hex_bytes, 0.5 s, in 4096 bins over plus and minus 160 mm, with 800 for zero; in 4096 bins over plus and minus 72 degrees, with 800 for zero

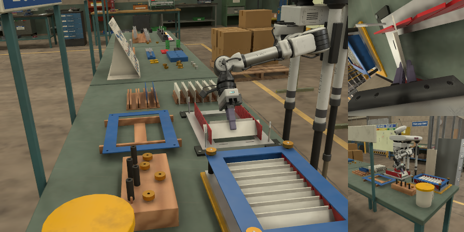R 186 441 1034, 8 82 -57, -10 58 81, 6. Base. Camera 488, -1 36 93, 100 3 0

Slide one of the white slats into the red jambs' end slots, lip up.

80D7F385F800800800CF6800800800
